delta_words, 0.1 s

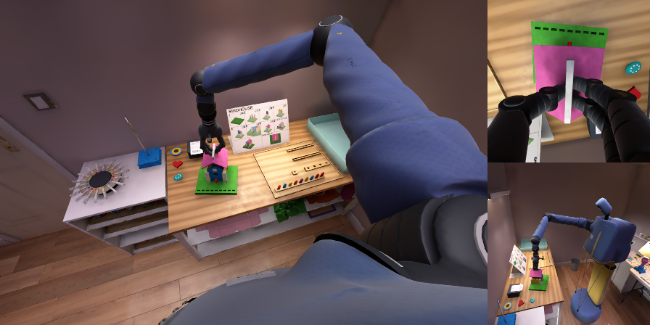R -158 675 642, -2 100 0, -100 -2 -1, 4, tips 0 -14 177, 15 12 178, -15 13 178. Base. Head -22 50. Camera 912, 0 77 64, 100 0 0

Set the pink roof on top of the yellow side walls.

R left 1 down 12 tipaway 0 close 4t500519491i500485494m500486494 B500500500
